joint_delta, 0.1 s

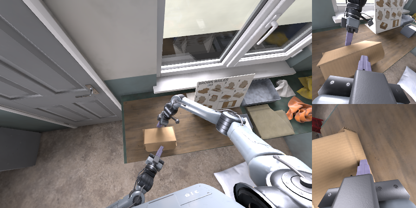R joints 32 25 -62 68 -66 -14 46, 369 -85 76, -22 43 -87, 85 -35 -39, 0. L joints -6 32 -84 105 36 -13 8, 208 -49 159, 61 -63 -48, -72 -69 -2, 0. Torso joints 706. Base. Head -17 69. Camera 214 -16 963, 35 -10 -93, -29 -96 0

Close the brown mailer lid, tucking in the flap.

R500500500500500500500501 L503492492455511567485501
